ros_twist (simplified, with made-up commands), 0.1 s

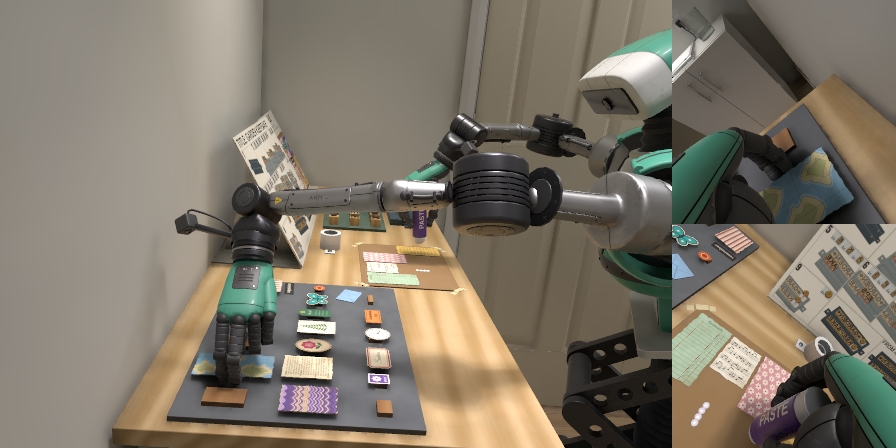R 516 -77 95, -8 -3 -100, 92 39 -9, 24, tips 15 26 124, 23 65 125, 6 64 124, -10 43 56, -22 42 51. L 606 519 24, -2 0 -100, 38 -92 -1, 57, tips 15 -10 125, 24 -83 125, 6 -82 125, -10 -41 64, -22 -39 57. Base. Camera 220 1129 440, 36 -89 -28, -92 -39 6

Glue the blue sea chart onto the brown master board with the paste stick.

right_twist: {linear: {x: 0.000, y: 0.000, z: 0.000}, angular: {x: 0.00, y: 0.00, z: 0.00}}
right_gripper: {position: 0.009}
right_thumb: {thumb_x: 0.000, thumb_y: 0.000, thumb_z: 0.000}
right_index: {index_x: 0.000, index_y: 0.000, index_z: 0.000}
right_middle: {middle_x: 0.000, middle_y: 0.000, middle_z: 0.000}
right_ring: {ring_x: 0.000, ring_y: 0.000, ring_z: 0.000}
right_little: {little_x: 0.000, little_y: 0.000, little_z: 0.000}
left_twist: {linear: {x: 0.001, y: 0.000, z: 0.022}, angular: {x: 0.00, y: 0.00, z: 0.00}}
left_gripper: {position: 0.055}
left_thumb: {thumb_x: 0.000, thumb_y: 0.000, thumb_z: 0.000}
left_index: {index_x: 0.000, index_y: 0.000, index_z: 0.000}
left_middle: {middle_x: 0.000, middle_y: 0.000, middle_z: 0.000}
left_ring: {ring_x: 0.000, ring_y: 0.000, ring_z: 0.000}
left_little: {little_x: 0.000, little_y: 0.000, little_z: 0.000}
cmd_vel: {linear: {x: 0.000, y: 0.000}, angular: {z: 0.00}}
